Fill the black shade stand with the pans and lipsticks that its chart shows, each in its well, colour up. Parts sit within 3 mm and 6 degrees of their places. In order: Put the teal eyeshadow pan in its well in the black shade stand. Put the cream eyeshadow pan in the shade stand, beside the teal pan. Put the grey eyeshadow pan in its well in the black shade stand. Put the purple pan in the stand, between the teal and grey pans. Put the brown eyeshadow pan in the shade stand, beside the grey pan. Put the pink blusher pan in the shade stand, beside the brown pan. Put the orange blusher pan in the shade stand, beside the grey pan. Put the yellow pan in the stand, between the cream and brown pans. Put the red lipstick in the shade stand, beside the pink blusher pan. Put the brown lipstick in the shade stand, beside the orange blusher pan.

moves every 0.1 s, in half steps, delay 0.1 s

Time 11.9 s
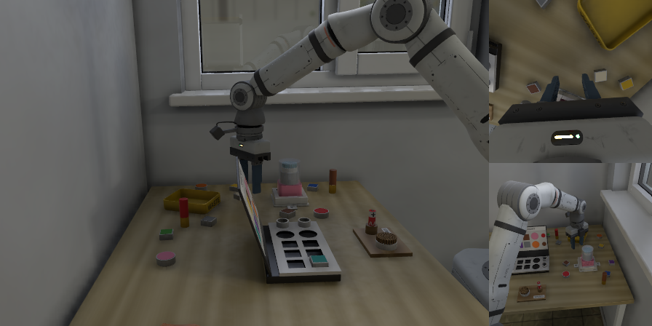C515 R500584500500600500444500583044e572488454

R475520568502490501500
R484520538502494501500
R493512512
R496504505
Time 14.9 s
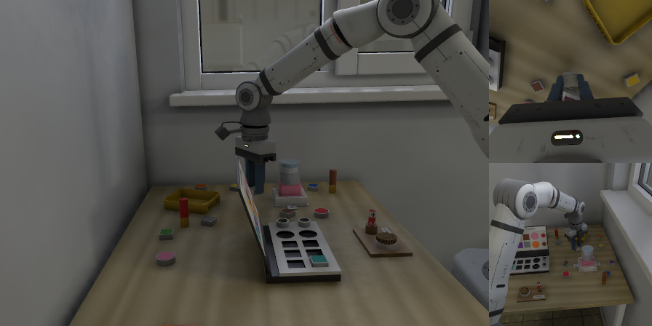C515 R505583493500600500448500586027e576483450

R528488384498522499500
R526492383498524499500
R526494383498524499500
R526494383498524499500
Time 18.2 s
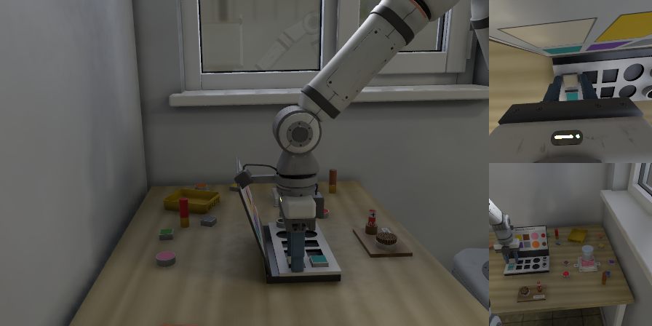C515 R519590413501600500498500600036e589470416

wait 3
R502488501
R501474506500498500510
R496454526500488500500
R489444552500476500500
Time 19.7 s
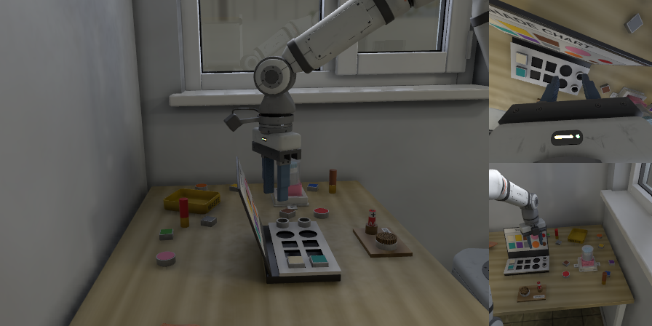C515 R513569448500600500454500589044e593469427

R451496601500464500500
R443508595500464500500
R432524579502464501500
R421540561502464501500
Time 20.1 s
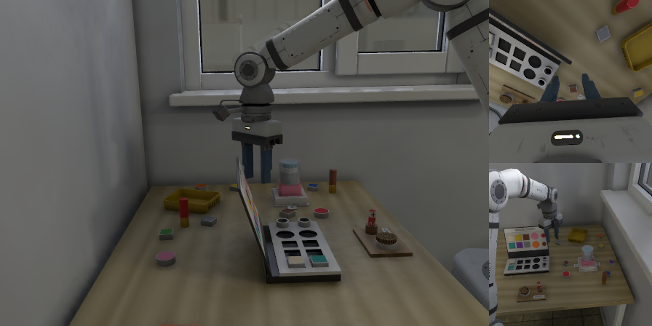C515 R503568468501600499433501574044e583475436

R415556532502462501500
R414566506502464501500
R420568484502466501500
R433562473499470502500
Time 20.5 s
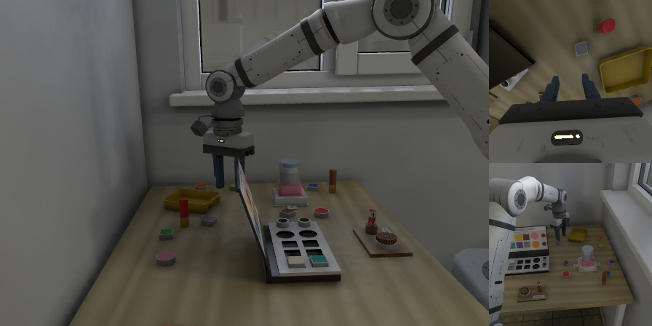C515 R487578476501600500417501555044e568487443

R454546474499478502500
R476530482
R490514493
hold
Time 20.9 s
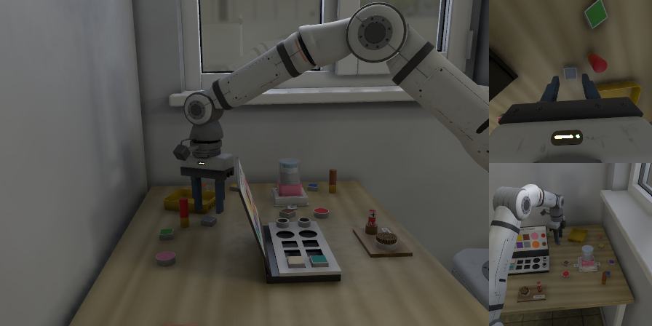C515 R477588472500600500409500542044e559495443

R498500499
hold
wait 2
R503514500
R503526500
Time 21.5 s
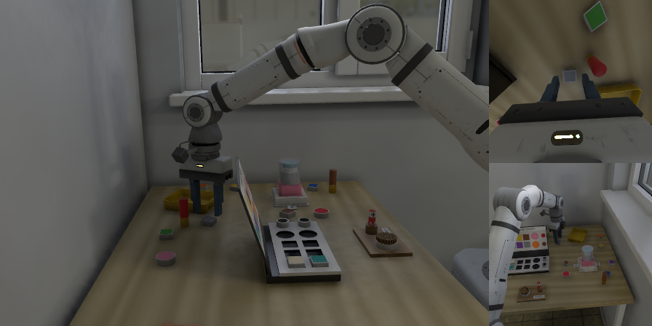C515 R477589471500600500409500542044e558495443

R503528500
R500516500500500500479
R500506500
hold
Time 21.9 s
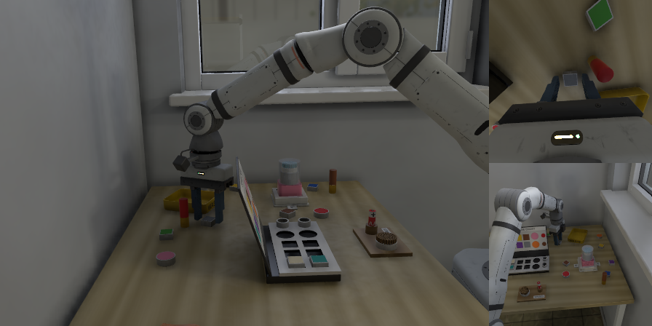C515 R477593471500600500409500542044e557496443

hold
R500500500
hold
hold
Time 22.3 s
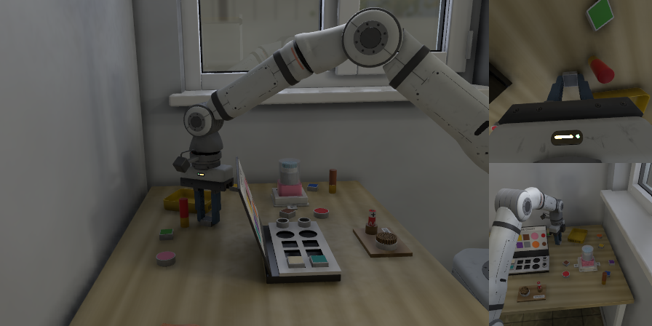C515 R477593471500600500409500542027e557497443

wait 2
R506492505
R516486512500498500500
R543478526500494500500
R569474538500490500500
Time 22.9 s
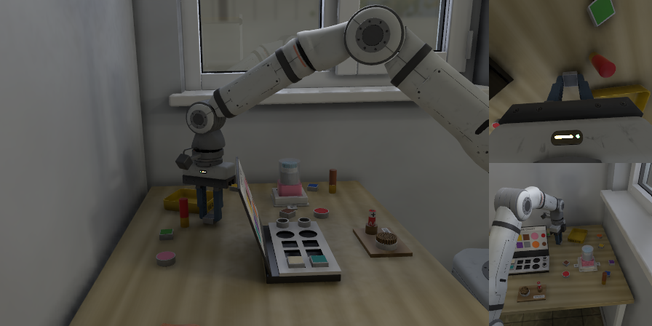C515 R479592473500600500409500541027e558496444

R594470534500486500500
R604466517500482500500
R605466485501480498500
R601468460501478498500
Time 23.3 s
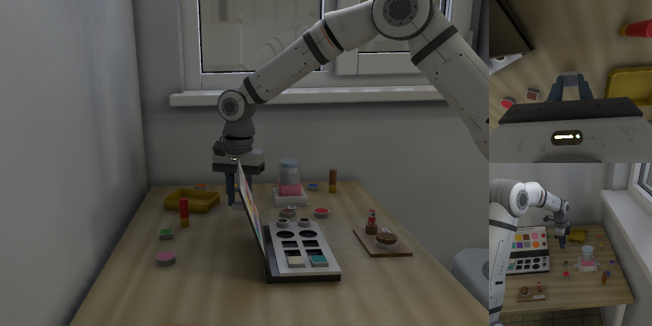C515 R497586478499600500405499532027e570485444

R593472434501478498500
R582476419500478500500
R570482408498480499500
R562486402498480499500
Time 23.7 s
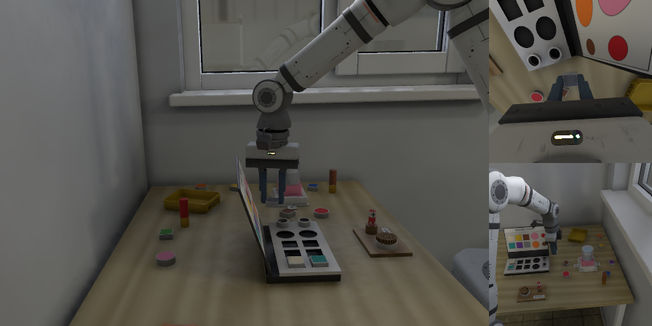C515 R515581465499600501401499517027e586473436

R554492396498480499500
R548496394500480500500
R540508398498482499500
R532516409498486499500
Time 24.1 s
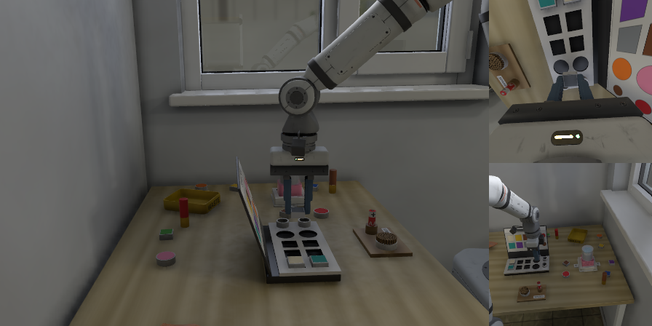C515 R525580444499600501400499503027e598467426

R520524438498490499500
R509524467
R503516490
hold
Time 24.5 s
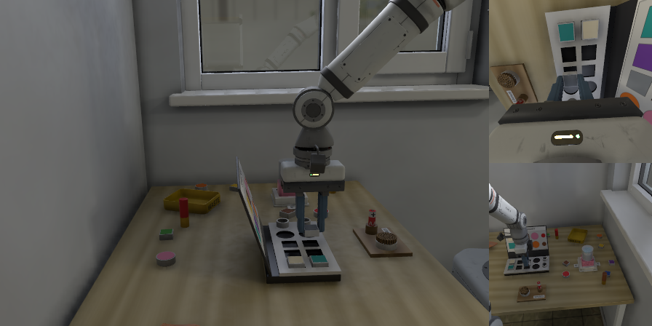C515 R529584433500600500400500497027e600466422

R500500500
hold
hold
R499508502
R499518502
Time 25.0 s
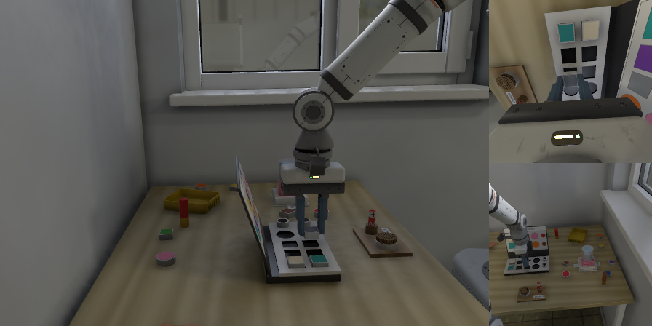C515 R529584433500600500400500497027e600466422

R500520500
R501512496
R501508496
R500508497
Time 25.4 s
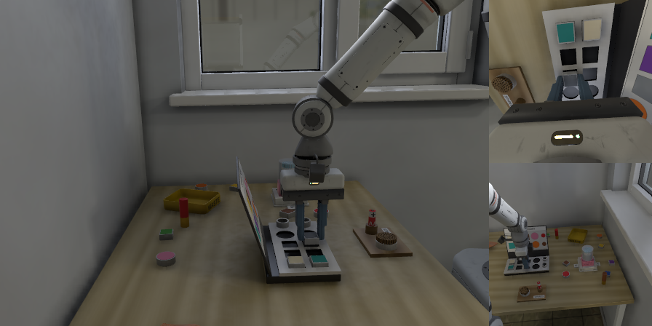C515 R529588433500600500400500498027e597467422

R500510500
R500508500
R500506500
hold
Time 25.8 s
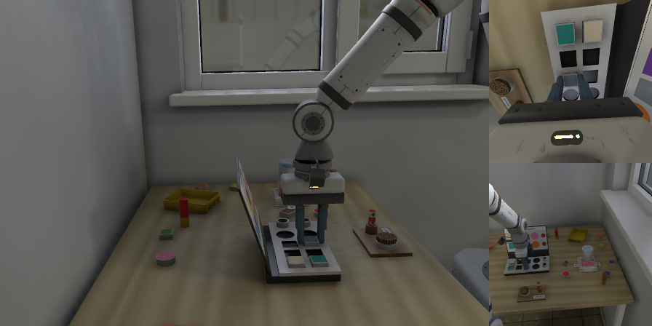C515 R529589433500600500400500497027e596467423

hold
R500502500500500500510
R500502500500500500507
hold
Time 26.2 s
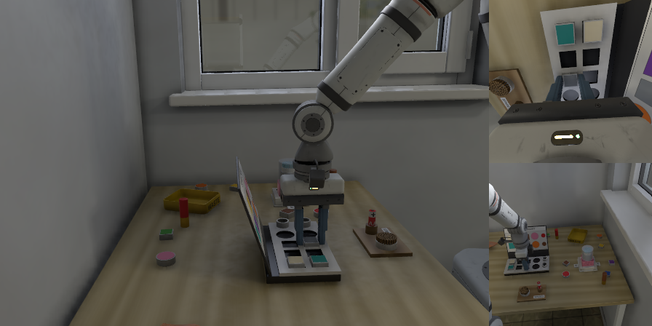C515 R529590433500600500400500497035e596467423

R500500500
hold
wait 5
R498490506
R497482515
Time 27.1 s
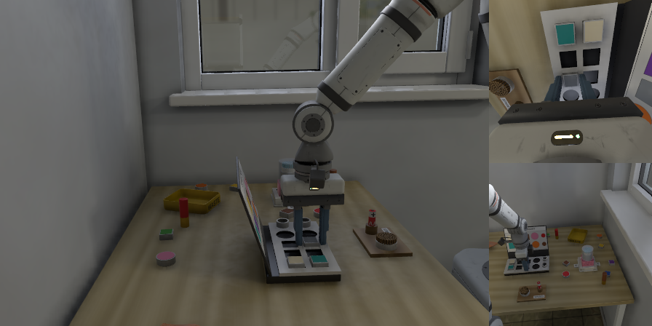C515 R529590433500600500400500497034e596467423

R492470538503500500500
R487464562504500501510
R478460588507502500500
R472462603510502500500
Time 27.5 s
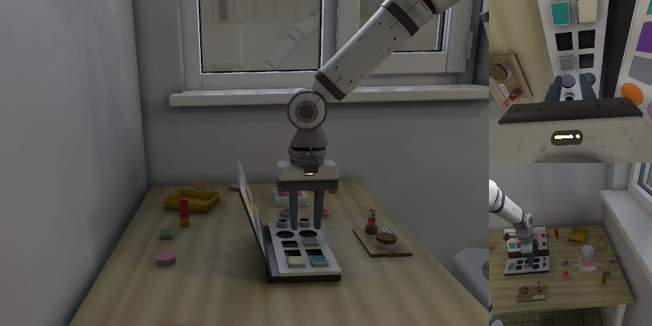C515 R527584442500600502400500498034e598467424

R465470613510502500500
R461478618513502499500
R455488619513502499500
R451496615514502501500
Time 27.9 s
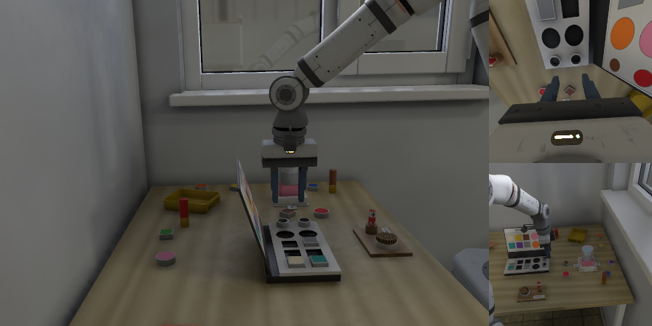C515 R520578464500600509400500499044e594469430

R449504614514504501500
R447508613514504501500
R445514613514504501500
R445520613514502501500
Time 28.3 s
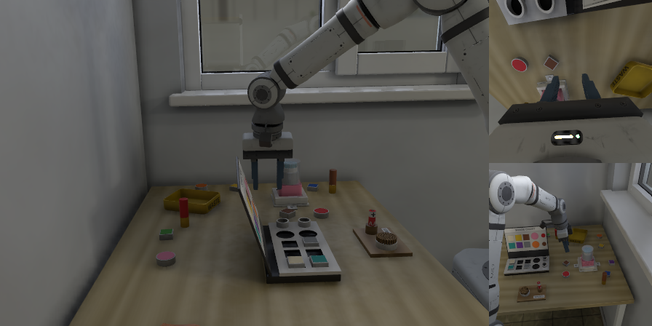C515 R510579487501598517400500502044e584475439

R447524613514502501500
R452528613514502501500
R463532614514502501500
R483534614514502501500
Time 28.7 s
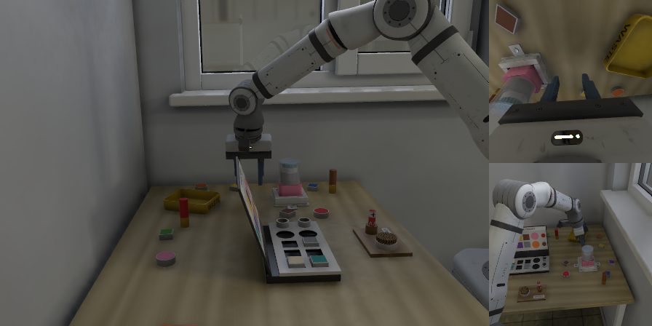C515 R500583510501596526400500503044e573485450

R518530610514502501500
R552522602513504499500
R582512587512504501500
R595506570512502501500
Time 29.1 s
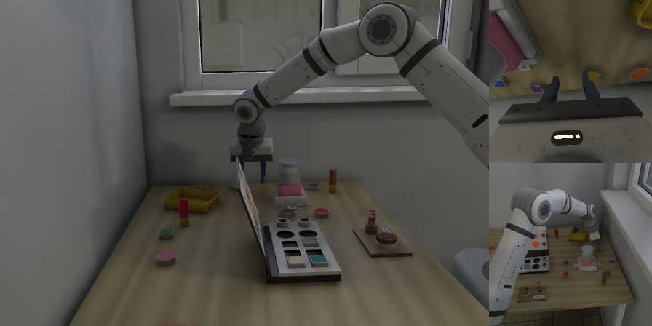C515 R505589531502594534400500506044e570493460

R595500547510500500500
R582500530508502499500
R560500517
R540500507
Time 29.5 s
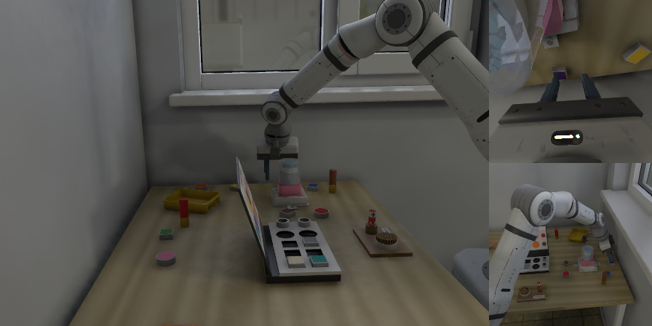C515 R523589540503592540400500507044e579488463

R519498501
hold
hold
hold
R500510500
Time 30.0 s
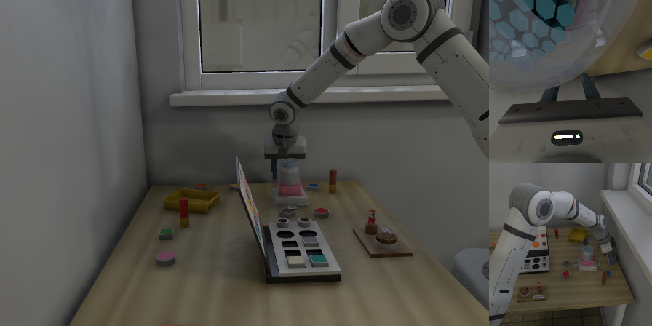C515 R526589541503591540400500507044e582486463

R501518498500502500500
R501518498
R500508500502500501479
R500504500502500501500
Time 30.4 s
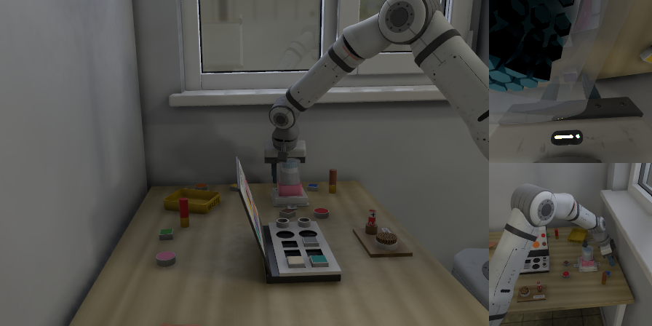C515 R527592541503591540400500508044e581487463

hold
hold
hold
hold
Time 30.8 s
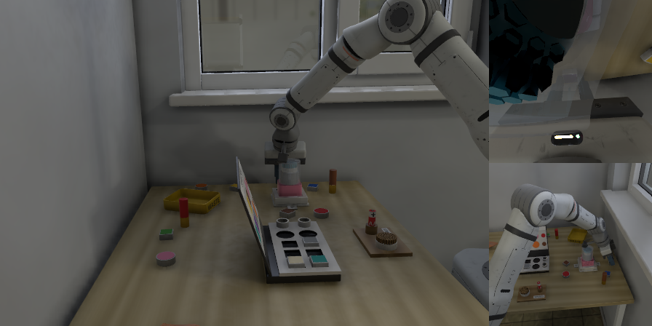C515 R527592541503591541400500508027e581487463

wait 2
R492494501
R482490501
R461488499
R442488492
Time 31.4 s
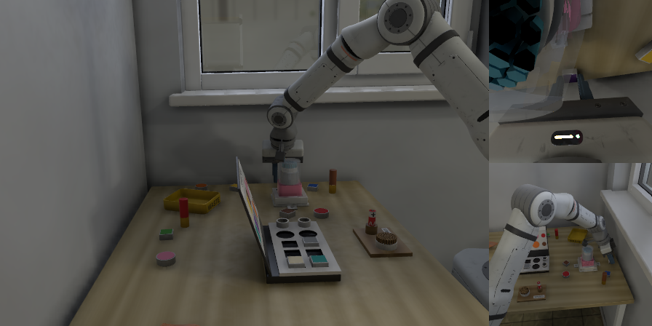C515 R524591541503591541400500508027e580487463

R420490474500498500500
R411494455
R414494435500498500500
R425494420500496500500
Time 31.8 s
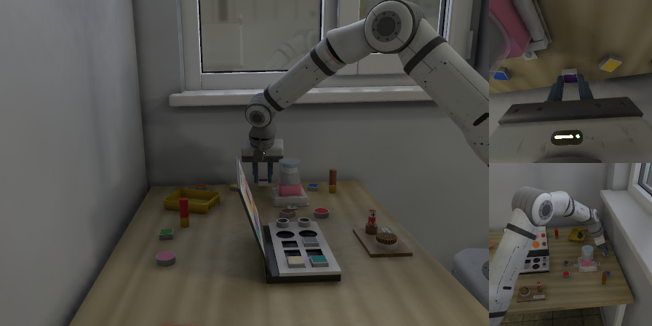C515 R509589535503591541400500507027e573491462

R445490405
R468488395
R498482392500498500500
R522476392500496500500
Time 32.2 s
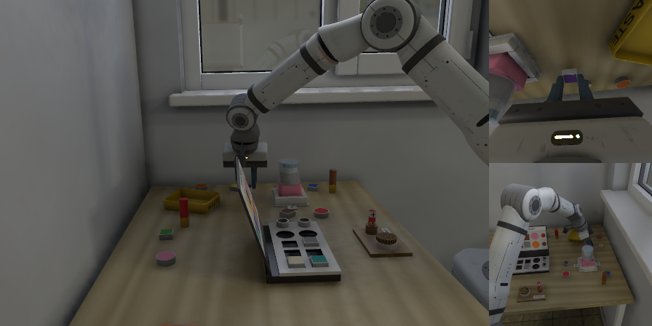C515 R499588515502591541400500506027e569490453

R537470396
R543470397498498499500
R546470400498498499500
R546468400498496499500
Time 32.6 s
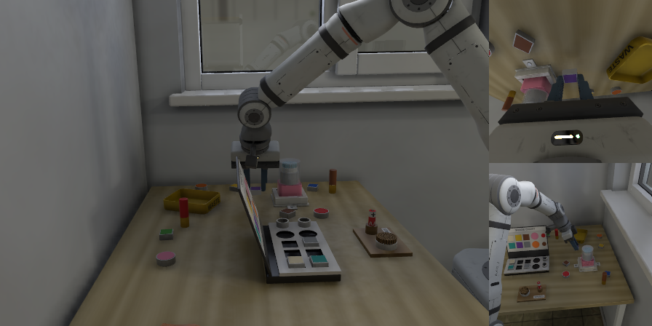C515 R506582495501591542400500503027e576480441

R546468397
R543472397498498499500
R543476397498498499500
R541478396
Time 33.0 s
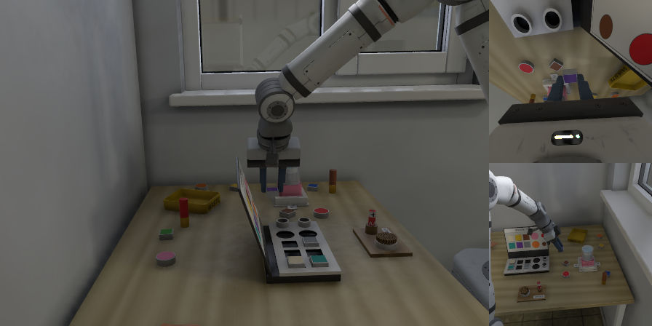C515 R515576474500591541400500501027e587472430

R541482394498498499500
R539488392498498499500
R536498393498496499500
R535508392
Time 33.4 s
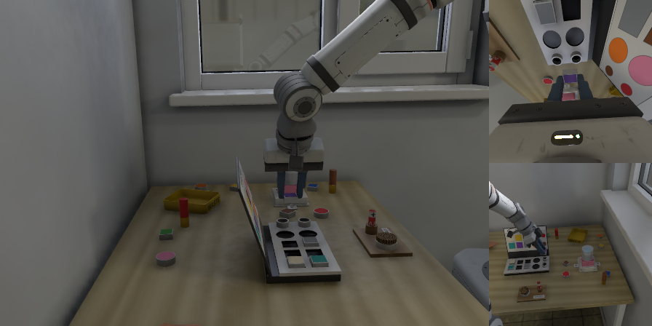C515 R522573453499591541400500499027e598467422

R529520392
R524530399500498500500
R517540416
R511542434
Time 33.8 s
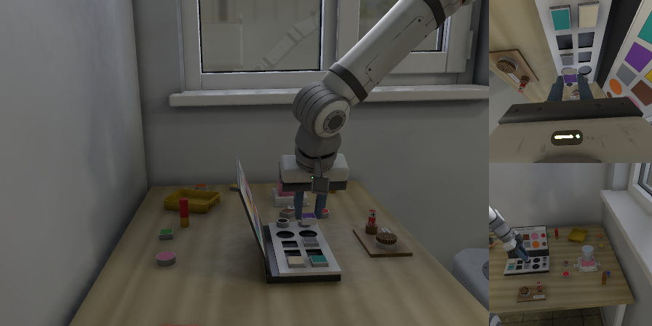C515 R528577433499591542400500497027e601466416

R505532456
R503522472
hold
R501504496
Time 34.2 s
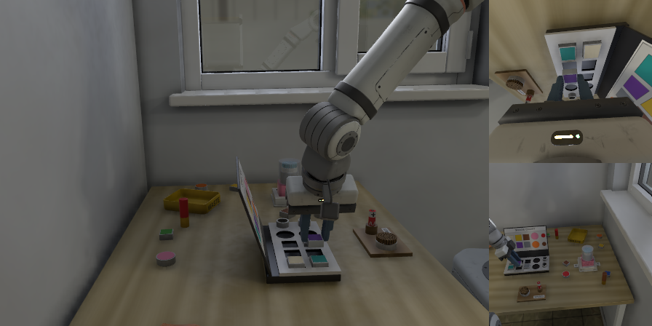C515 R529583424499591541400500497027e598467412

hold
hold
R499508502
R499516502
R499518502
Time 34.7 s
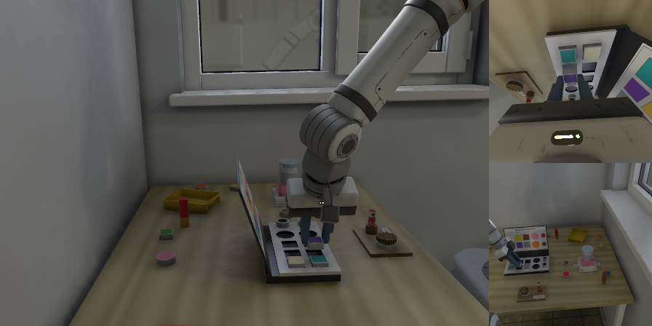C515 R529584424499591541400500497027e597467412

R500512500
R500508500
R500508500
R500510500
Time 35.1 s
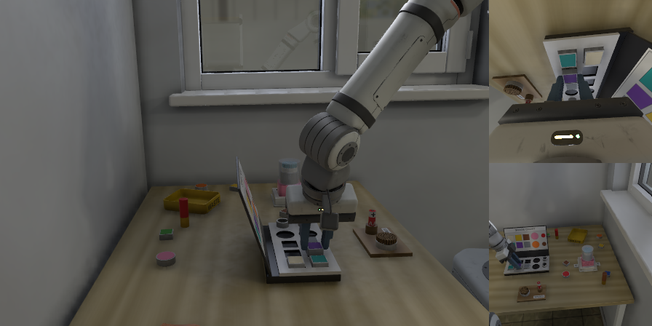C515 R529587424499591541400500497027e595468412

R500510500
hold
R500502500
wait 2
R500502500500500500510
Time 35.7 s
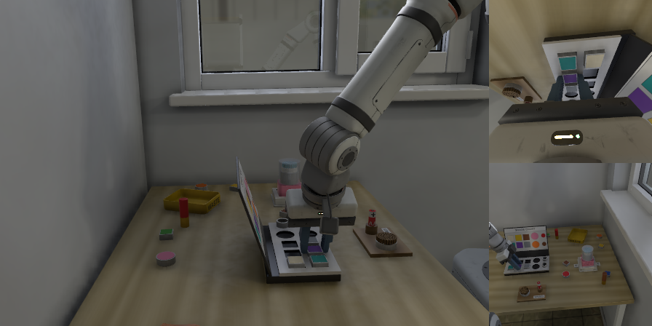C515 R529589424499591541400500497027e594468411

R500502500500500500507
hold
hold
hold
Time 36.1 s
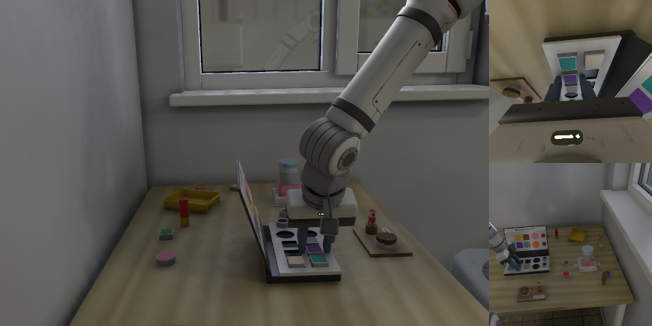C515 R529589424499591541400500497034e593468411

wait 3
R500488500
R501474506500502500510
R498466526494510501500
R495470551490522500500
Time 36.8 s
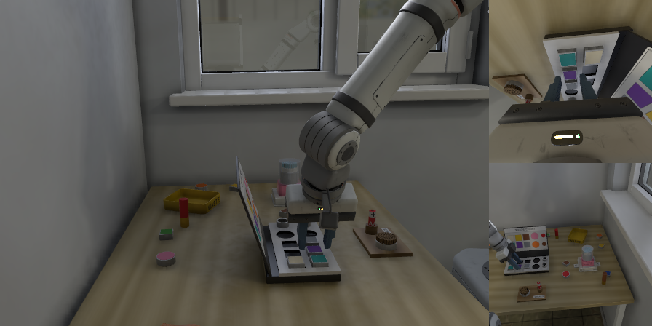C515 R529586425499591541400500498040e595468412

R492478571484530501500
R494486580483534503500
R495490585482534504500
R492496586483534503500
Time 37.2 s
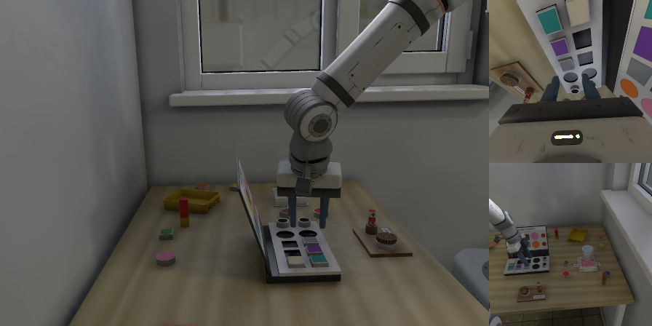C515 R528582439505595530402499519044e597467418

R490498585484534505500
R490502585485534507500
R491502587484534508500
R491506587485534507500
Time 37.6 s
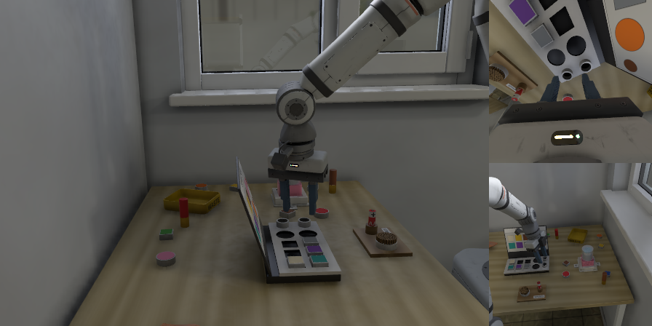C515 R526581456507598517409500541044e595468426

R489510586486536509500
R489512583486536509500
R489518579487532511500
R492524568490528510500
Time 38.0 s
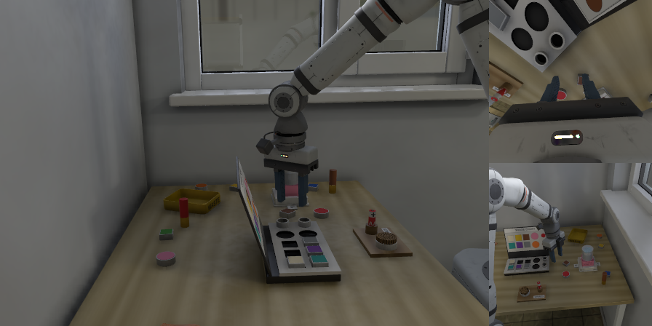C515 R524583473504600505422500562044e590471435

R494524545494520508500
R496522522496512505500
R498514506499506502500
hold
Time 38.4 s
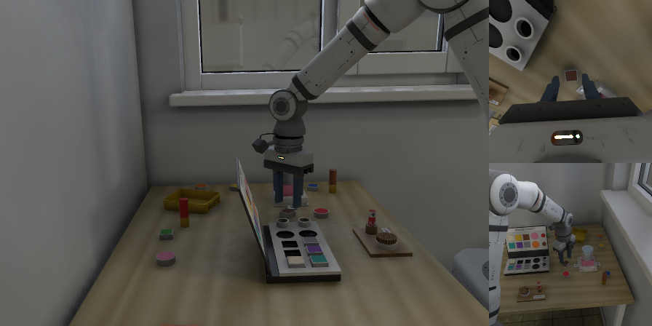C515 R523588481500600500430500571044e587474442

hold
hold
hold
R500514500500496500500
R500528503500494500500
